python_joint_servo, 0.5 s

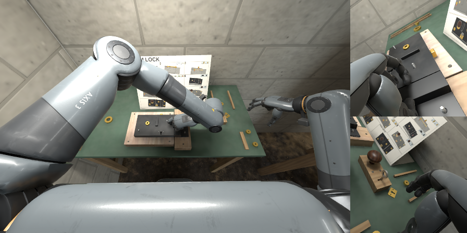R joints -17 41 28 131 68 -85 -20, 417 -400 1002, 2 1 -100, 86 50 2, 88, tips 17 -4 123, 28 98 125, 6 102 124, -13 40 67. L joints 100 7 -108 94 104 -98 -158, 419 -20 908, 12 15 -98, 15 -98 -13, 13, tips 17 -28 107, 26 -69 110, 6 -45 63, -14 -43 57. Torso joints 711. Base. Camera 121 -1 1453, 55 -1 -84, -1 -100 0
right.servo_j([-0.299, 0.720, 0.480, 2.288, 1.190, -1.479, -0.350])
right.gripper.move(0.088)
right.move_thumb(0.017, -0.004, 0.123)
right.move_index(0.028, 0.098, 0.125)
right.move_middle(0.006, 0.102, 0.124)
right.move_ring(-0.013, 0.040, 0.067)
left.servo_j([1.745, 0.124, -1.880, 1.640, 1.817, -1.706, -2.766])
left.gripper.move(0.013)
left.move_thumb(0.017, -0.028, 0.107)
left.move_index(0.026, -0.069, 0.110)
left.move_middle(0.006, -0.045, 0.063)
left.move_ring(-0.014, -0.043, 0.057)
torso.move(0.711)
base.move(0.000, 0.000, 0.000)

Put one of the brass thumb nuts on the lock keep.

right.servo_j([-0.399, 0.628, 0.416, 2.189, 1.132, -1.330, -0.548])
right.gripper.move(0.042)
right.move_thumb(0.017, 0.018, 0.123)
right.move_index(0.026, 0.074, 0.125)
right.move_middle(0.006, 0.078, 0.124)
right.move_ring(-0.013, 0.040, 0.066)
left.servo_j([1.745, 0.124, -1.881, 1.641, 1.816, -1.705, -2.765])
left.gripper.move(0.021)
left.move_thumb(0.017, -0.021, 0.107)
left.move_index(0.026, -0.074, 0.109)
left.move_middle(0.006, -0.044, 0.070)
left.move_ring(-0.014, -0.042, 0.062)
